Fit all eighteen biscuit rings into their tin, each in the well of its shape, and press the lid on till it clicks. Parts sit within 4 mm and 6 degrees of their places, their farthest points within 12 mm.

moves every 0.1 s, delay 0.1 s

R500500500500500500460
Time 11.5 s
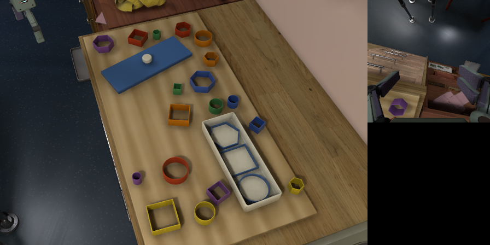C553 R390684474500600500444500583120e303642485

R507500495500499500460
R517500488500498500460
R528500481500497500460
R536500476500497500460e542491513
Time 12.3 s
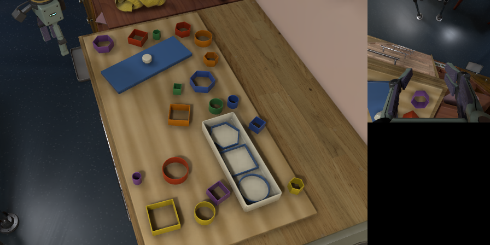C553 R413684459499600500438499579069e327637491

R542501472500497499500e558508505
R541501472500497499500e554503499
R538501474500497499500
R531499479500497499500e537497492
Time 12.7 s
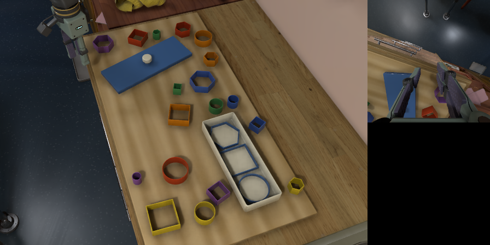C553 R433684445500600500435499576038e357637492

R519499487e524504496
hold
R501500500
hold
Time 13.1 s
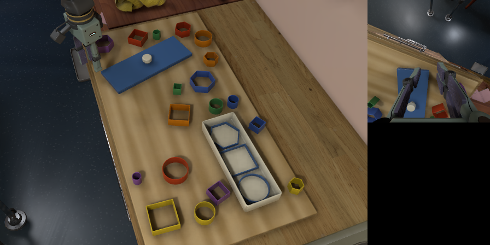C553 R438684442500600500433500575038e364638491

hold
B503498497
B512492490
B524485481
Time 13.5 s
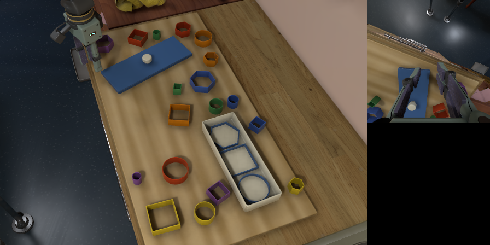C553 R439684441501600500434500575038e364638491

B535478472
B543472465
B548468460
B550467458
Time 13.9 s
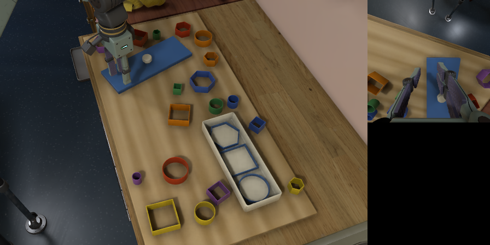C553 R464684428501600500441500581038e389638485

B548468459
B544471463
B538475468
B529481476
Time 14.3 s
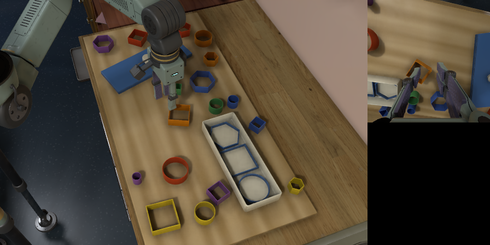C553 R496684405500600500452500588038e434638470

B518488485
B506496495
hold
hold
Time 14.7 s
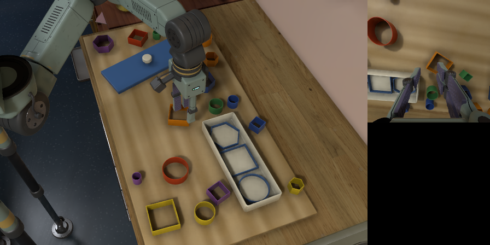C553 R502684400500600500455500589038e442638466

hold
hold
hold
R499499498
R493494490500499500500
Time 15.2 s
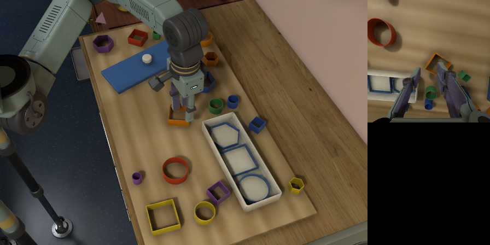C553 R501684400500600500455500589038e442638466

R485490480500498500500
R477491469500497500500e512501493
R472495461500497501500e517502491
R470498457499497501500e521501487
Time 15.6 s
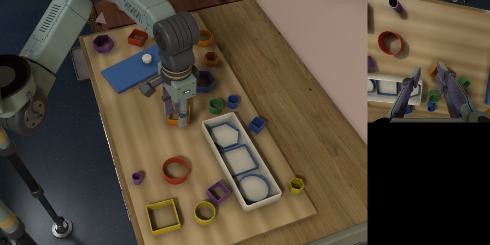C553 R495681392501600500452500588038e444637464

R469498456500497500500e523500484
R470498458500498500500e522496481
R470498458499498501500e526499478
R473499462499497501500e524498478
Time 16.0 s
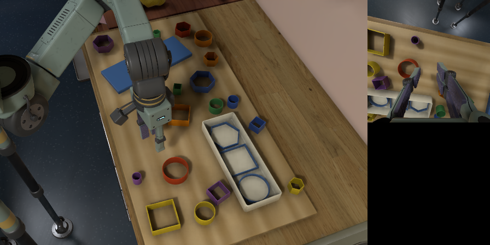C553 R482680373501600501449500586038e453636457

R477501469499497501500e522501478
R486503480499498500500e517506486
R493505490e512509492
R497506496e507507497
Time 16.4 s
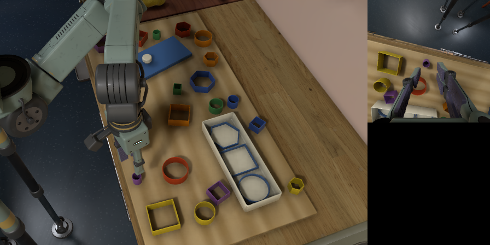C553 R473680360500600500445500584038e462636448

R500504499e502503499
R500502500e500501500
Re500501500
R500500500
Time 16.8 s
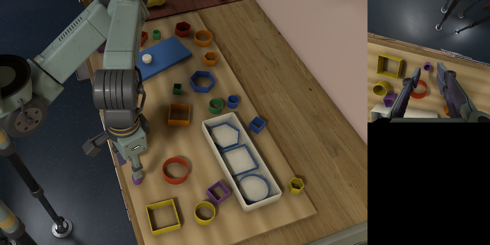C553 R472682359500600500445500584038e464638448

hold
R501502500
R503513500
R505524499
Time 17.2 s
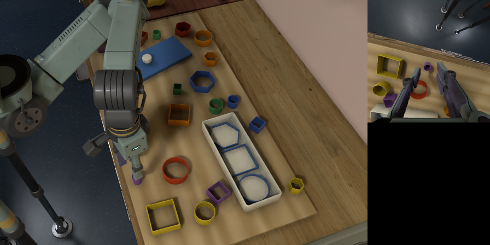C553 R472684359500600500445500584038e465639448

R505524499
R502517500500500500494
R500510500
R500505500
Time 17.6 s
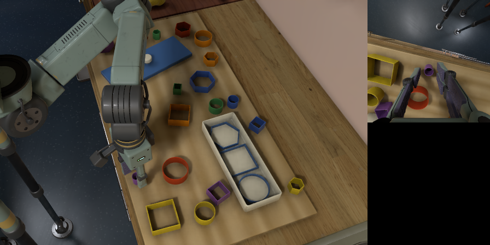C553 R474692359500600500445500584037e466642448

hold
hold
R500500500500500500486
hold
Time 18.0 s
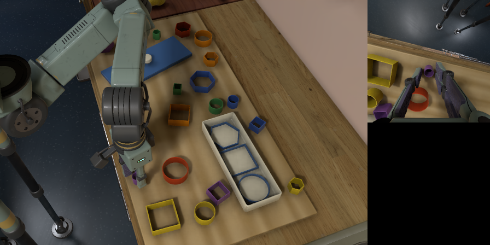C553 R474693359500600500445500584031e466643448

hold
hold
hold
hold
R499489500
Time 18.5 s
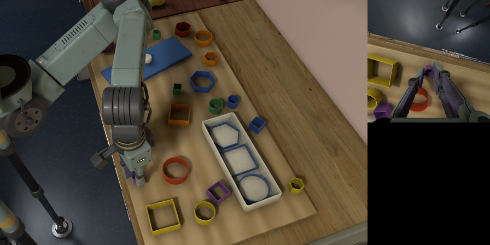C553 R474693359500600500445500584021e466643448

R501478500
R508473499
R517475499
R532483497
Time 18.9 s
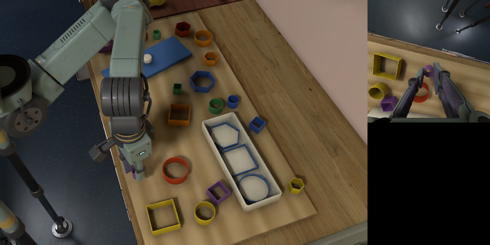C553 R475685359500600499445500584021e465640447

R545491496
R551498496
R553500496
R551501496
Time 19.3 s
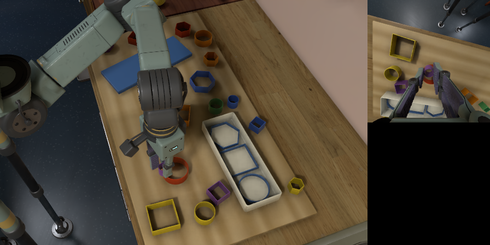C553 R493680357499600500445500584021e470640442

R550502496
R551502496
R552501495
R553501495
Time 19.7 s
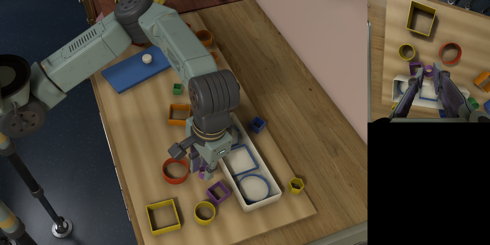C553 R515681355499600500445500584021e476642434

R550502496
R543504497
R532505497
R519505498
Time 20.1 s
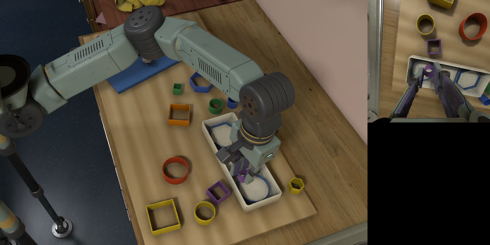C553 R537682353499600500445500584021e483645420

R510505499
R504505500
R501504500
R500503500
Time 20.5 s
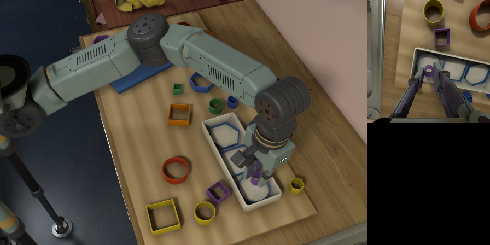C553 R541683353500600500445500584021e483646419

R500502500
hold
hold
hold
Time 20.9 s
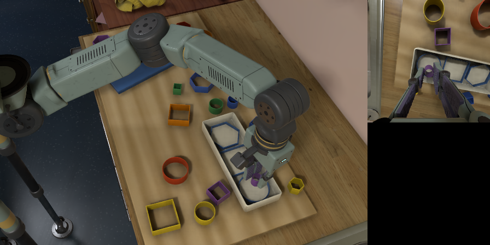C553 R541684353500600500445500584021e484646419

R500502499
R500504499
R500506500
R500509500
R500512500
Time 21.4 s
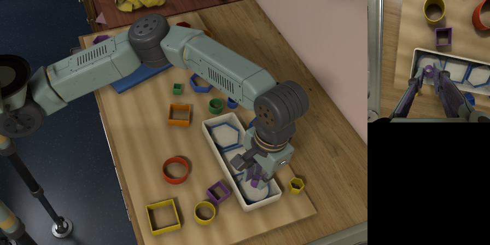C553 R541686353500600500445500584021e484647419

R500514500
R500511500
R500507500500500500510
R500503500500500500504
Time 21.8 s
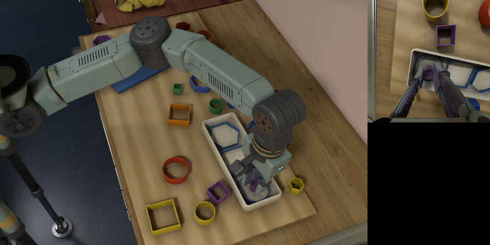C553 R541691353500600500445500584021e484650420

hold
hold
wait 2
R500491500
R500482501
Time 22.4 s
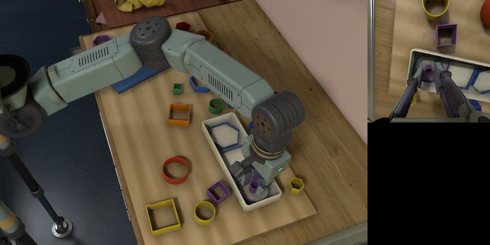C553 R541692353500600500445500584025e484650421

R499482508
R498488517500500500521
R497493531
R495495542
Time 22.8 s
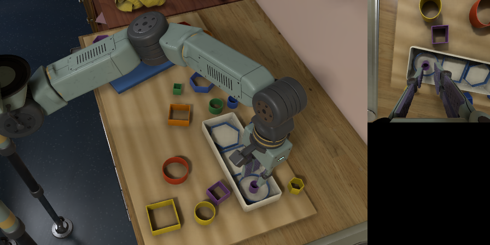C553 R541685356500600500445500584026e483647422

R494497546
R495499547
R495500547
R495500546
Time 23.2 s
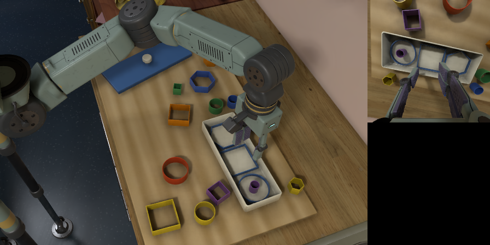C553 R538684378500600499445501584046e474647440

R495500546
R495500546
R495500548
R495500545
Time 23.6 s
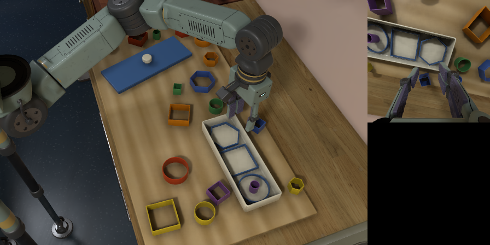C553 R536684396500600499445501584046e467648450

R495502541
R496503533
R497505522
R499506512
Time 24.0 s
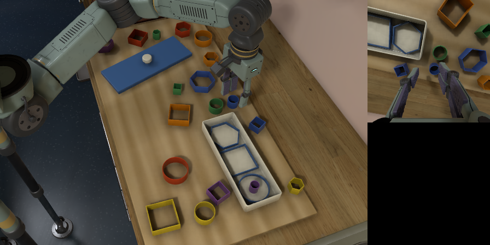C553 R534685414500600499445501584046e460650458

R500505504
R500504501
hold
hold
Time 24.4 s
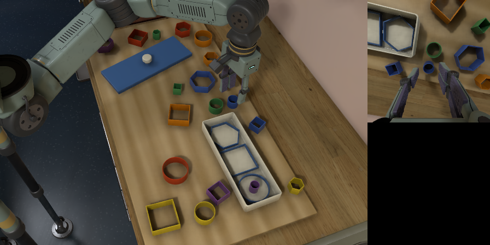C553 R534687417500600500445500584046e458651460

hold
R501505499e498496500
R501510499e496495501
R500512500e497496501
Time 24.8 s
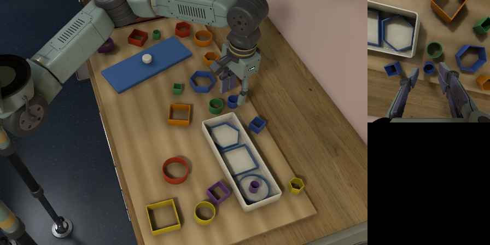C553 R534688417500600500445500584046e458650460

R500512500500500500494e497498502
R500509500
R500505500
R500503500
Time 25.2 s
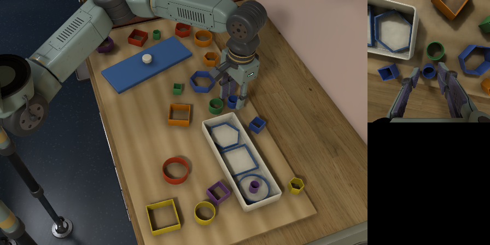C553 R534693417500600500445500584040e457649461

hold
hold
R500499500500500500486
hold
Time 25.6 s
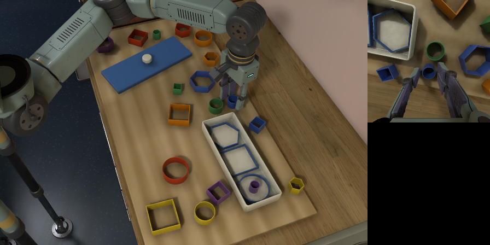C553 R534693417500600500445500584040e457650461

hold
hold
hold
hold
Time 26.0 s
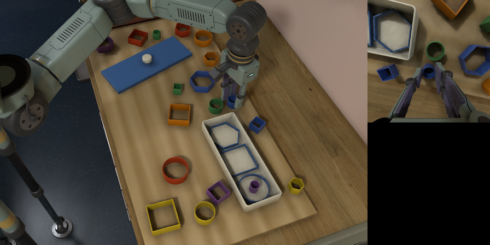C553 R534693417500600500445500584029e457650461

R500490500
R500479499
R501473493
R502474484
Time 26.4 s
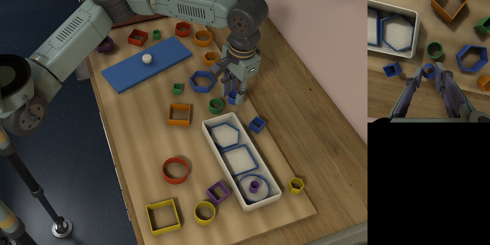C553 R534687417500600500445500584029e457648460

R503482469
R505491457
R506497451
R505500451
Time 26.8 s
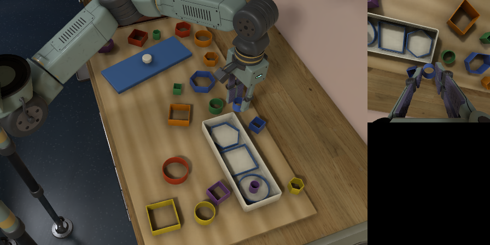C553 R536680402500600500445500584029e463643452

R505501451
R505500451
R505500452
R506501452
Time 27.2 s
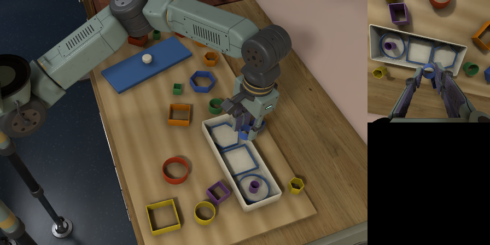C553 R538681378500600500445500584029e474642437

R506501451
R505501453
R504503462
R503504472
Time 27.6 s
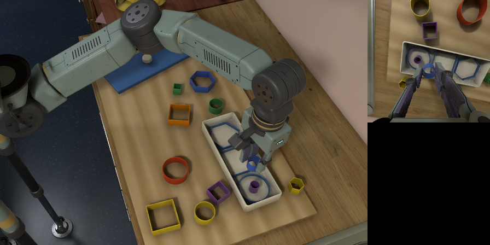C553 R541681358500600500445500584029e481642422

R502505483
R501505492
R500504497
R500503499
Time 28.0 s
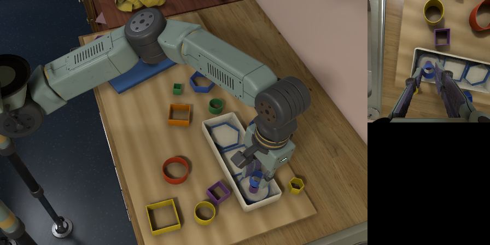C553 R541683353500600500445500584029e482642418

R500502500
R500502501
hold
R500501500
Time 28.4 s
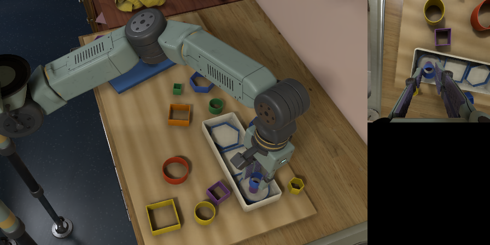C553 R541684353500600500445500584029e482643419

hold
hold
R500501500
R500503500
R500506500
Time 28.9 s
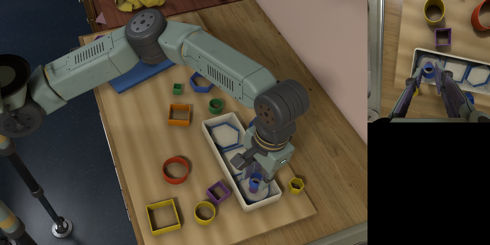C553 R541685353500600500445500584029e483643419

R500509500
R500513500
R500514500
R500512500
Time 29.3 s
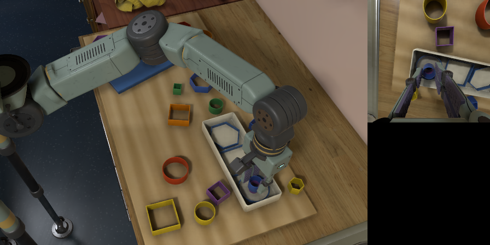C553 R541690353500600500445500584029e483646420

R500507500500500500510
R500503500500500500504
R500501500
hold
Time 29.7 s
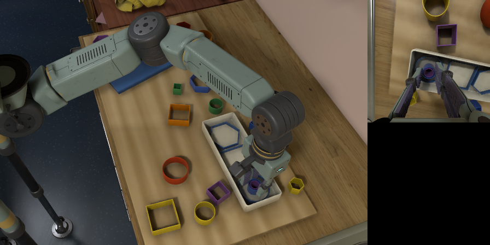C553 R541692353500600500445500584029e483646420

hold
hold
hold
hold
hold
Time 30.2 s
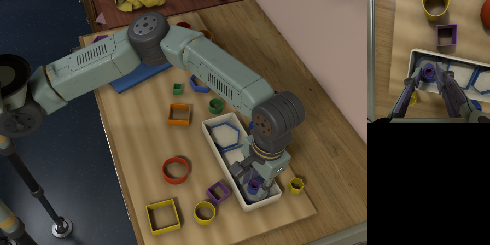C553 R541692353500600500445500584033e483647420

hold
R500491500
R499482502
R497482509
R494488519500500500521
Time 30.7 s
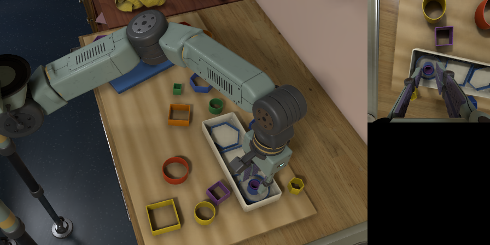C553 R541687353500600500445500584033e483645420

R490493534
R486495547
R484497553
R483499551e473497541
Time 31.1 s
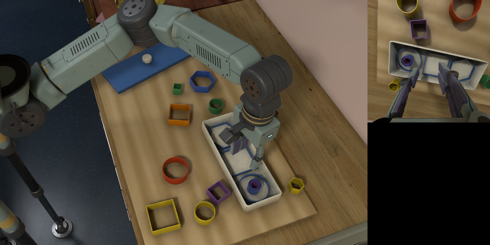C553 R536684370500600500445501584049e477643432

R483500553
R483500553
R484500553
R484500552
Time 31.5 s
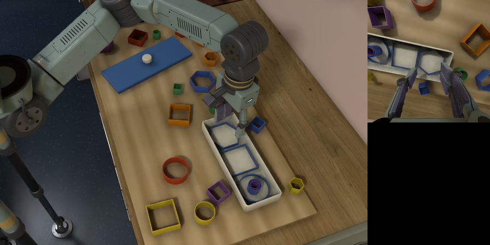C553 R528684396500600499445501584054e461643454

R486501545
R489503537
R493505524
R496506512
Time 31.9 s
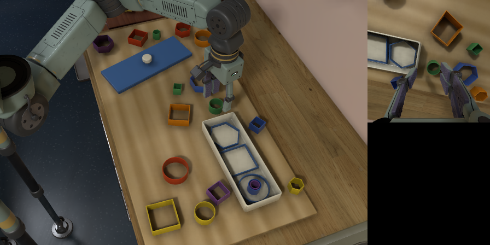C553 R523685411500600499445501584054e453645462

R498506505
R500504501
R501502500
hold
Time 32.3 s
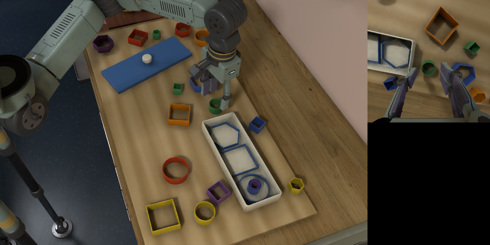C553 R522687413500600500445500584054e450646464

hold
hold
R500505500
R501510500
R501512500
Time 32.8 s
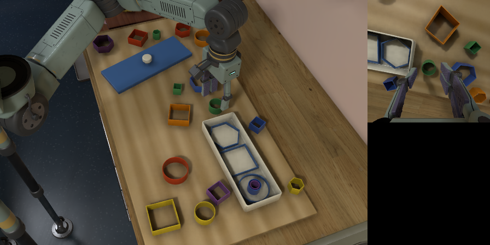C553 R522688413500600500445500584054e451647464

R500512500500500500494
R499509500
R500505500
hold
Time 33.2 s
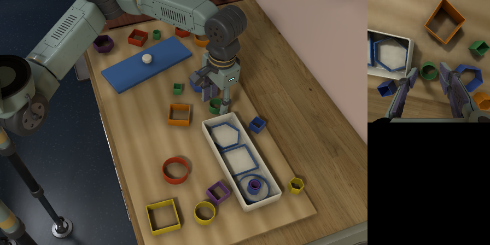C553 R522693413500600500445500584048e451649465

hold
R500500500500500500486
hold
hold
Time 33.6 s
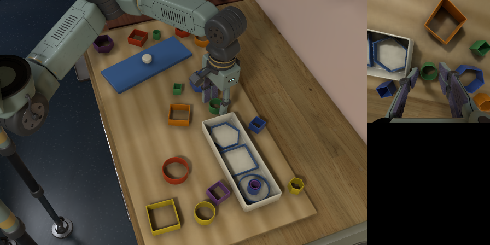C553 R523693413500600500445500584045e451649465

hold
hold
hold
R500489500
